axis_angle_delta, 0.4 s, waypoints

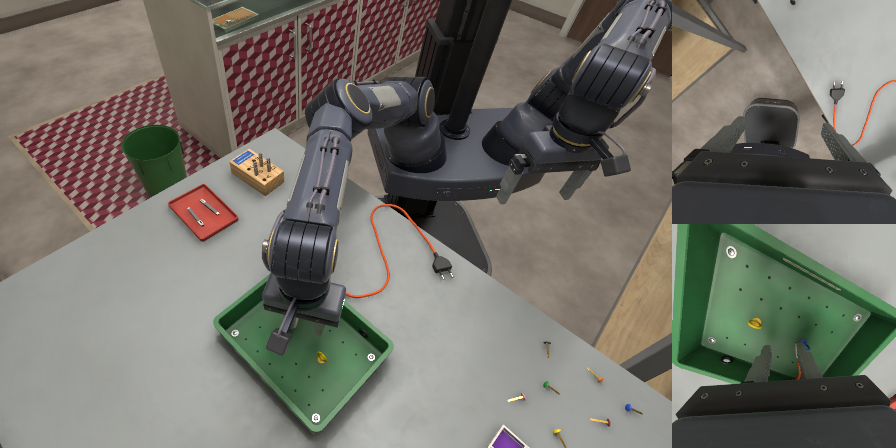R 576 -493 842, -6 2 -100, -36 -93 0, 36. L 439 -79 968, 0 0 -100, 0 -100 0, 110. Camera 870 -523 1462, -62 14 -77, 14 99 6

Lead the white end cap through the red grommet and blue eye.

right position: -1.3 -0.6 0.2; rotation: -0.03 -0.07 -1.00 8.1
left position: 0.0 0.0 0.0; rotation: -0.67 -0.74 0.10 0.1
